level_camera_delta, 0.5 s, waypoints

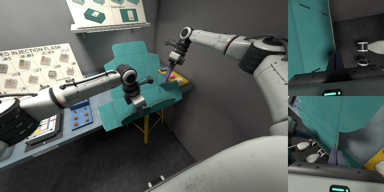R 125 347 494, -36 91 -22, 48 38 79, 2. L -17 434 323, 18 98 9, 47 0 -88, 3. Base. Head -22 44. Camera 1253, 0 69 72, 100 0 0

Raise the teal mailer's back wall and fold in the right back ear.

R492521505523516500498 L503490494501500501497 B500500500
